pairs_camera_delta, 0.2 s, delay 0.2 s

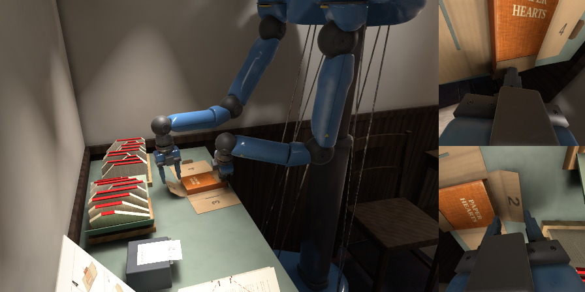R -191 126 1277, 9 89 44, -92 25 -30, 51. L 11 117 1299, -5 56 82, -27 -80 53, 0. Base. Camera 680, -1 -91 -41

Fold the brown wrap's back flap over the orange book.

R: position x=+21 y=-20 z=+2 rotation rx=-0.9 ry=+1.3 rz=-3.1 grip=-1 | L: position x=+0 y=+6 z=+5 rotation rx=-0.5 ry=+0.0 rz=-0.2 grip=+1 | base forward=+0 left=+0 turn_left=+0.0
